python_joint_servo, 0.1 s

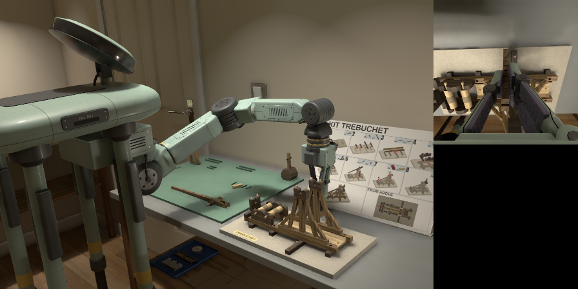R joints 10 112 87 84 68 95 -93, 545 -450 942, 0 1 -100, -4 -100 -1, 9. Torso joints 589. Base. Camera -460 -1110 1454, 65 71 -28, 71 -69 -8
arm.servo_j([0.172, 1.961, 1.525, 1.469, 1.183, 1.658, -1.629])
arm.gripper.move(0.009)
torso.move(0.589)
base.move(0.000, 0.000, 0.000)

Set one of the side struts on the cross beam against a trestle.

arm.servo_j([0.232, 1.959, 1.550, 1.431, 1.192, 1.648, -1.679])
arm.gripper.move(0.000)
